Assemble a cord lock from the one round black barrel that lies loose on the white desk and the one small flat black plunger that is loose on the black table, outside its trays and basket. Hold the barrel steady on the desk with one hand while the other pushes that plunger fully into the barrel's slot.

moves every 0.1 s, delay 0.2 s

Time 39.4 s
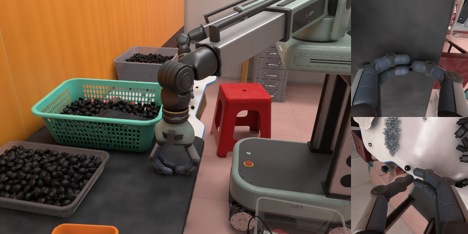C527 R514627556513578438484563576000t500499641i512515646m488515646e529571596 L496618406498600499597502475003t500512629i512493630m488492631e515553424

hold
hold
hold
L500500500
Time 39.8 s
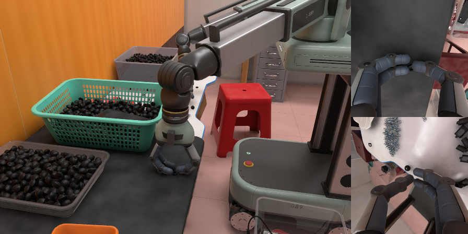C527 R514627556513578438484563576000t500499641i512515646m488515646e529571596 L496618406498600499597502475003t500513629i512493630m488492631e515553424

hold
hold
L500496500
L500492500
L500488500
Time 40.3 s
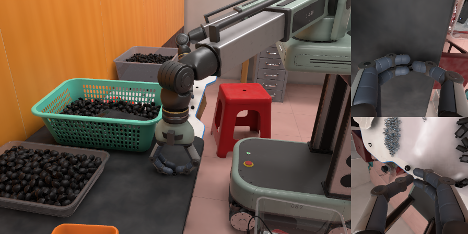C527 R514627556513578438484563576000t500499641i512515646m488515646e529571596 L496618406498600499597502475003t500513629i512493630m488492630e515553424

L500485501t500498500m500502499
L500484501
L500484501
L500488501
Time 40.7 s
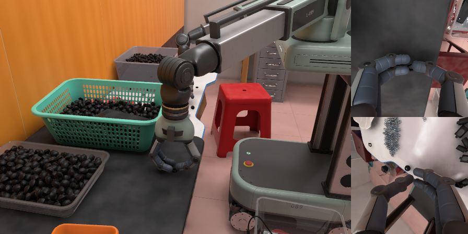C527 R514627556513578438484563576000t500499641i512515646m488515646e529571596 L496615406498600499597502475003t500513629i512493630m488492631e515550424

hold
hold
hold
R500500500 L502484495
